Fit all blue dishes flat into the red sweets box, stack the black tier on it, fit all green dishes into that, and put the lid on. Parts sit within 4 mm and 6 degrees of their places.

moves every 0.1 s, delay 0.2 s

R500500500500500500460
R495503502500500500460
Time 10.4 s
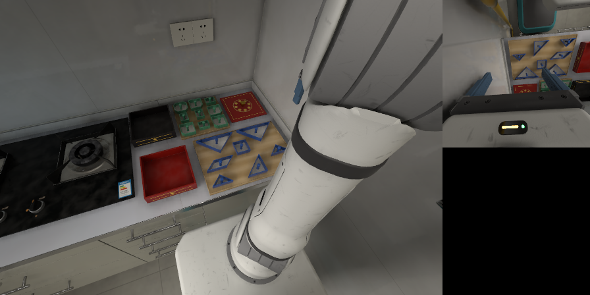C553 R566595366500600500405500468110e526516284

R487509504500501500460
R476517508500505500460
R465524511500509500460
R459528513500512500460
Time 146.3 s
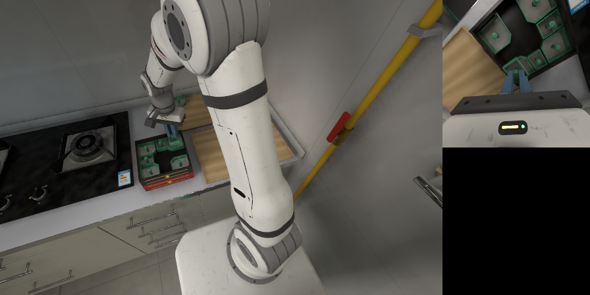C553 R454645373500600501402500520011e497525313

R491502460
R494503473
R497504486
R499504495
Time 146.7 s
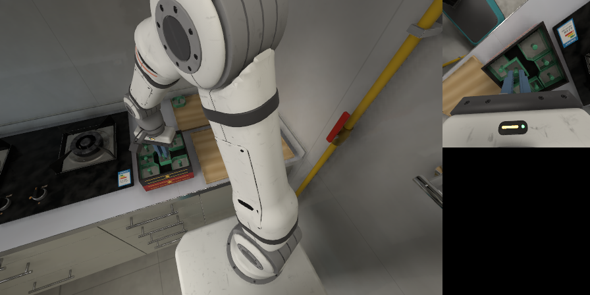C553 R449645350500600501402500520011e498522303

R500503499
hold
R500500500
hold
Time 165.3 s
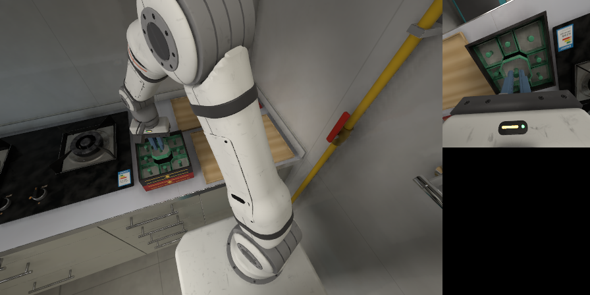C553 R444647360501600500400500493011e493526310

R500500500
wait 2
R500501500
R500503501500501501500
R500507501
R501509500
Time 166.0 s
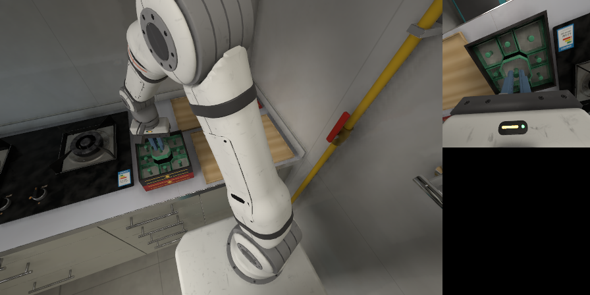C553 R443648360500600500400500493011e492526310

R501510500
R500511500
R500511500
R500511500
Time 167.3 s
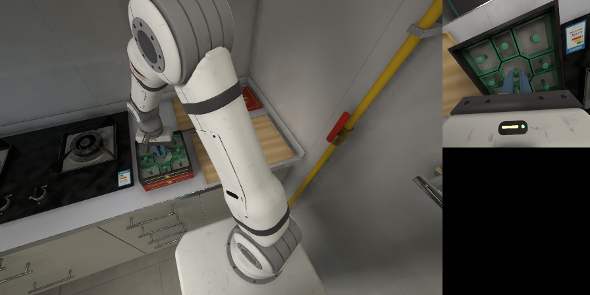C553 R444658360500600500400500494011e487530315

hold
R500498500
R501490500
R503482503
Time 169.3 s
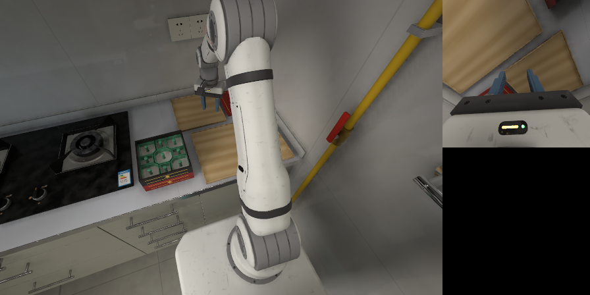C553 R488651415500600499403500522046e508540342

R534500543501506500500
R534500542501506499500
R534500542501507499500
R533502541500507500500
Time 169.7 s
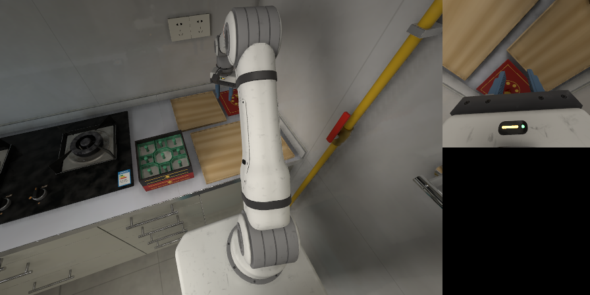C553 R505651436499600500406500533046e514549353

R531510538500506500500
R526517532501504500500
R515519520
R507516509
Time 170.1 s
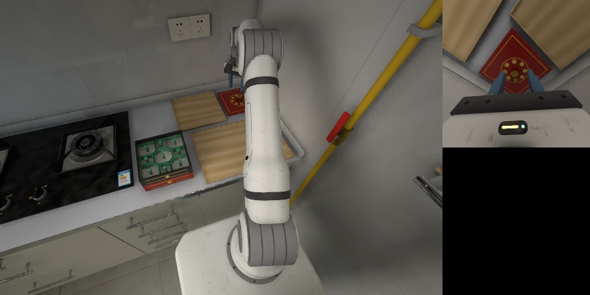C553 R519653453500600499409500542046e520564365

R501510502
R500505500
hold
R500501500
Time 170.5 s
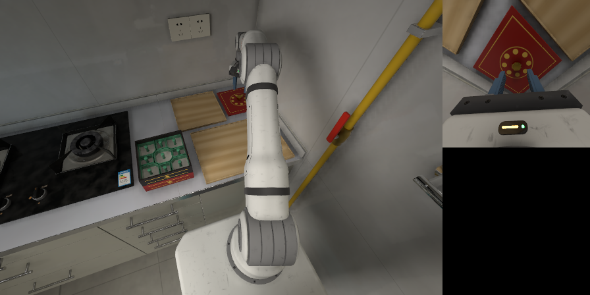C553 R523660458500600500410500543046e523572369

hold
hold
hold
R499508499
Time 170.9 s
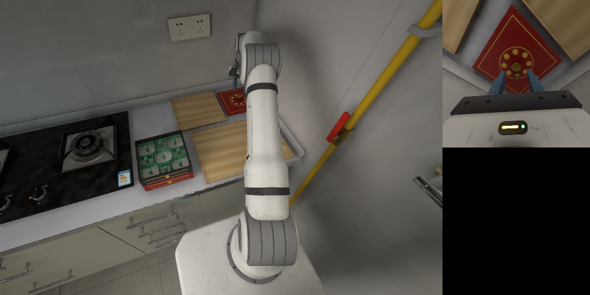C553 R523660458500600500410500543046e523572369

R499517499
R499524499
R499525499
R499520499500501500500
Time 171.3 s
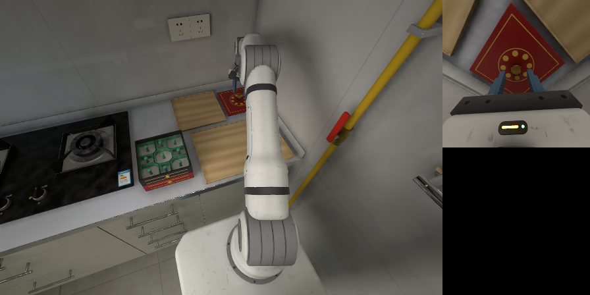C553 R523665458500600500410500543046e522573370

R500512500
R500504501500500500500
R500501500
hold
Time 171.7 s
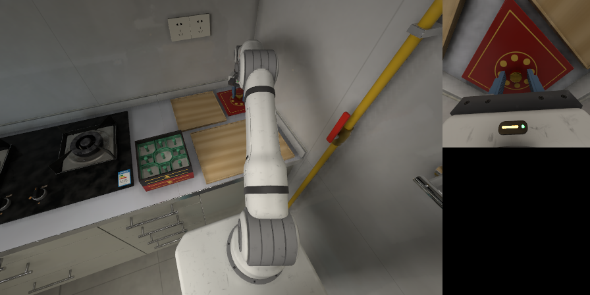C553 R523673458500600500410500544046e522577372

R500500500500500500470
R500499500
hold
hold
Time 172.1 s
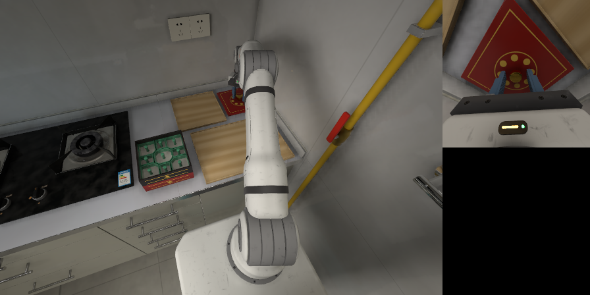C553 R523673458500600500410500544040e522577372

hold
hold
R500498500
R500489500
R500476499
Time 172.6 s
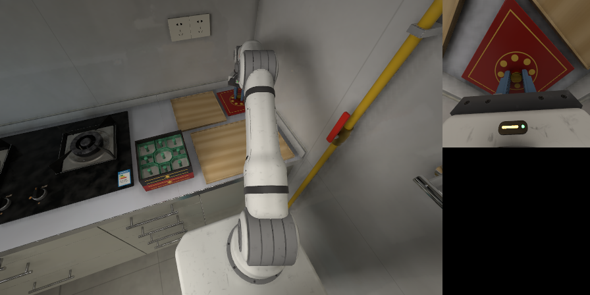C553 R523673458500600500410500544025e522577372

R498460497
R495450493
R487451484
R479460473
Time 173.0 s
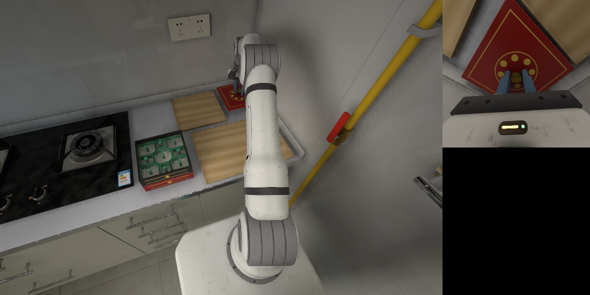C553 R522661457500600500410500544025e522572369

R471475464
R467487459
R465496457
R464498456
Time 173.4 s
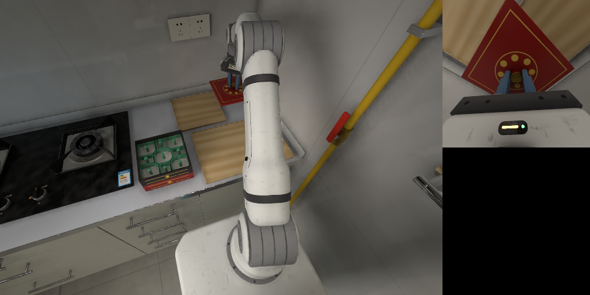C553 R514647448500600500410500544025e518556359

R465499456
R465499457
R465499457
R464499457
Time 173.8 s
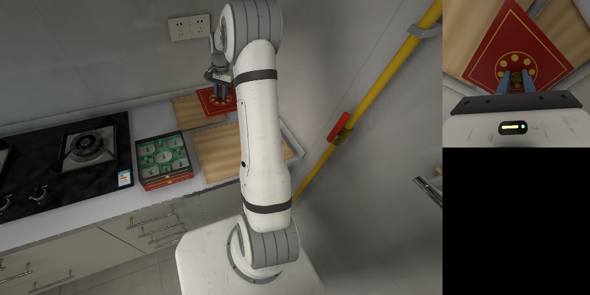C553 R497646427500600500410500544025e512543347

R465499457
R465499457
R465499457
R465499456
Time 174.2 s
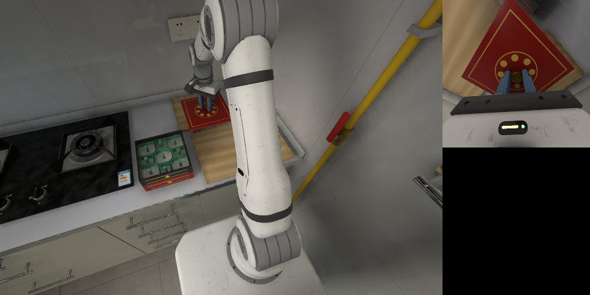C553 R483646411500600500410500544025e506535336

R465499457
R465499457
R464500457
R465500457
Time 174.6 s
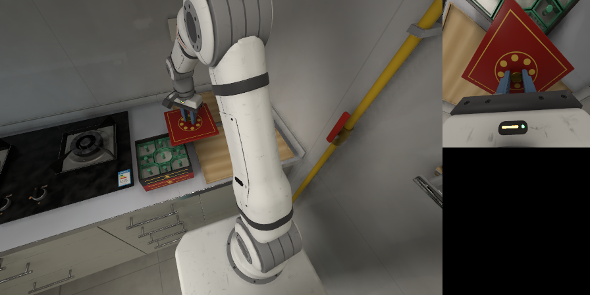C553 R466646390500600500410500544025e500530325

R466499460
R470500463
R478502473
R486503483
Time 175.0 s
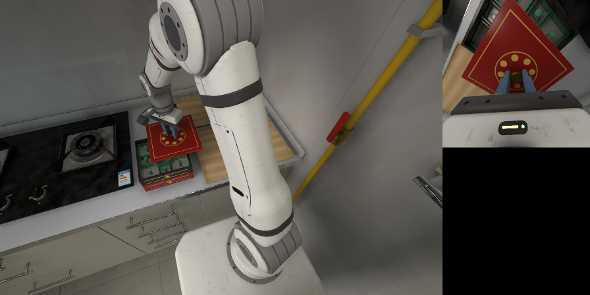C553 R451646372500600500410500544025e496527316

R493503493
R498503498
hold
hold
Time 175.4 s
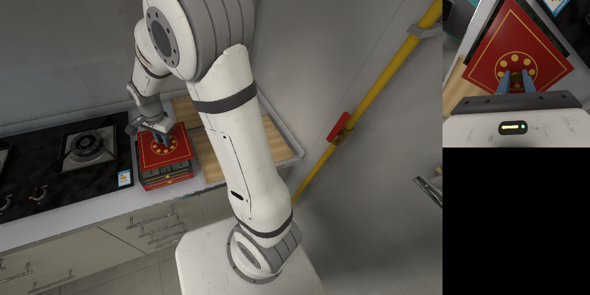C553 R446648366500600500410500544025e493527313

R500500500
hold
hold
hold
R498500494501500500500
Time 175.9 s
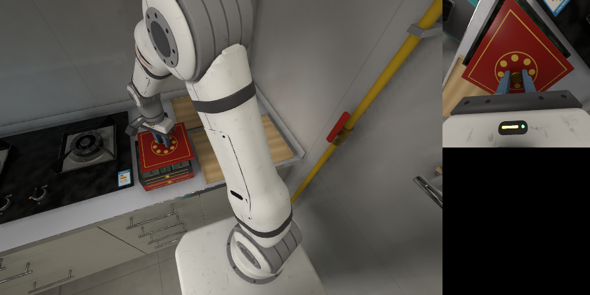C553 R446649366500600500410500544025e492527313

R495500488502500500500
R494501487502500499500
R495501490
R497503494501500500500
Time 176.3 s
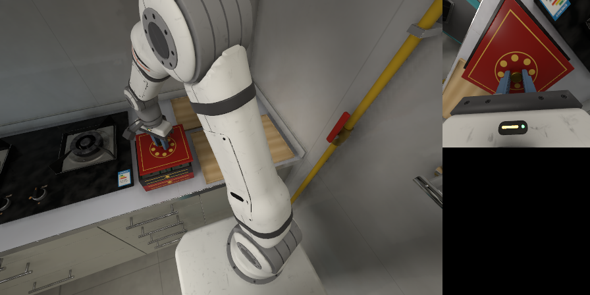C553 R445649363500600502410499544025e492527312

R499504497
hold
R500501500
R500500499
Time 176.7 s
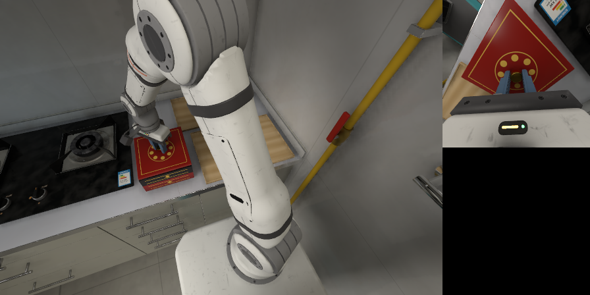C553 R444651361501600503410499544025e491527311

R499499497499500500500
R499500498
R500501500498500501500
R501502501
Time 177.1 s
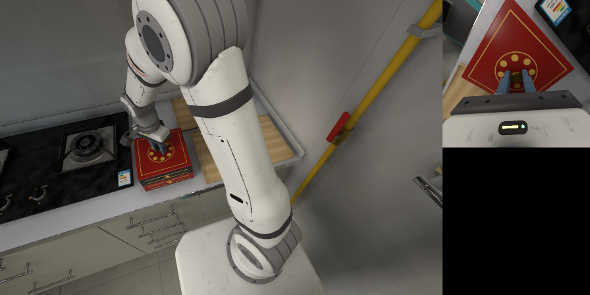C553 R443651360501600502410500544025e491527311

R501502501499500501500
hold
hold
hold
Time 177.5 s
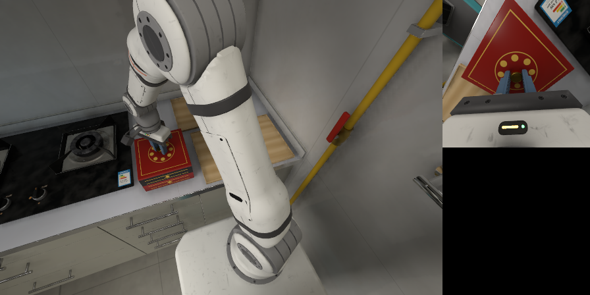C553 R444652360500600500410500544025e491527312

R500501500500500500517
hold
hold
R500500500
hold
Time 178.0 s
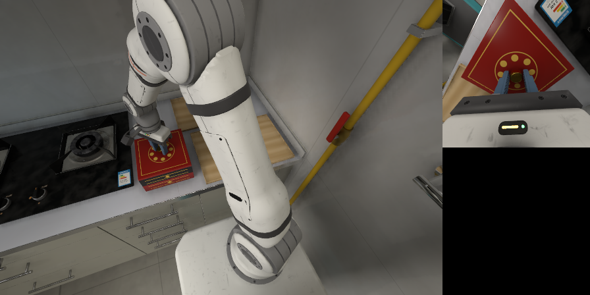C553 R443652360500600500410500544035e490527312

hold
R500495500
R500485500
R499472498
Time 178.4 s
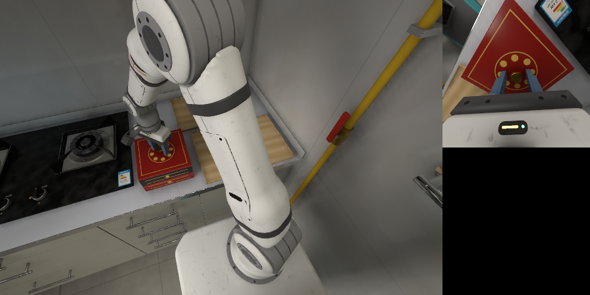C553 R444652360500600500410500544042e490527312

R498459494
R495455487
R491460479
R490471478
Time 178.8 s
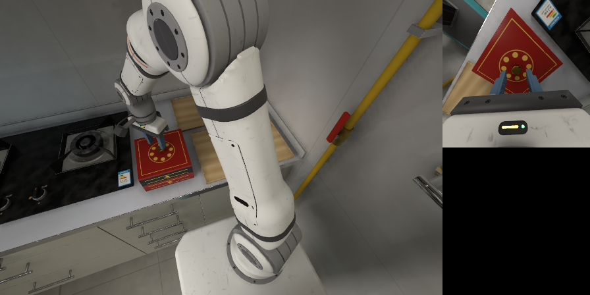C553 R443638359500600500410500544042e495524307

R491482483
R495490490
R498494496
R500496499
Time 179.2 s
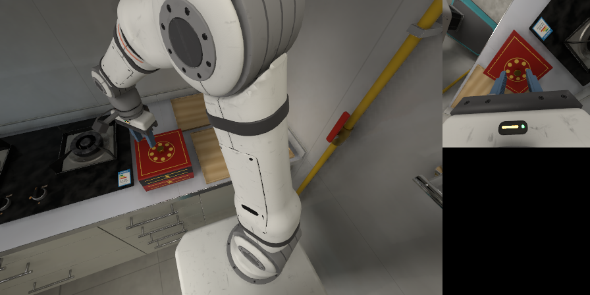C553 R439627351500600500410500544042e500521299

R500498500
R500499500
hold
hold
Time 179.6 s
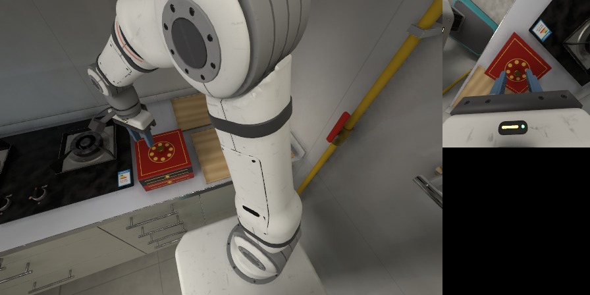C553 R439626350500600500410500544042e501520298

hold
hold
hold
hold
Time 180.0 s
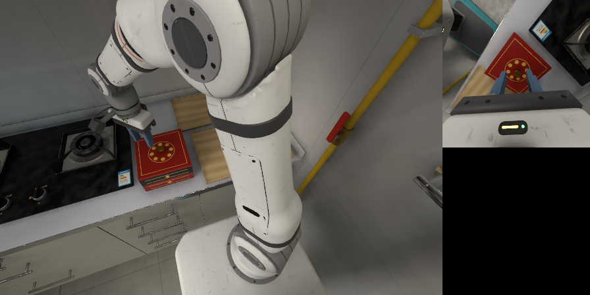C553 R439626350500600500410500544042e501520298

hold
hold
hold
hold
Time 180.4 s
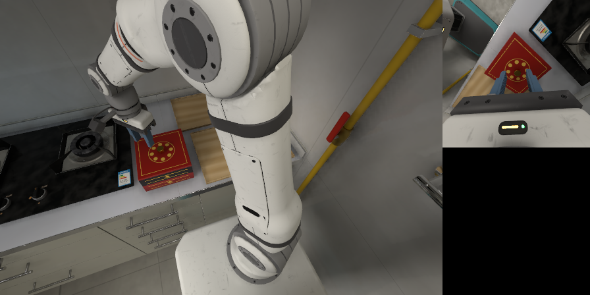C553 R439626350500600500410500544042e501520298

done
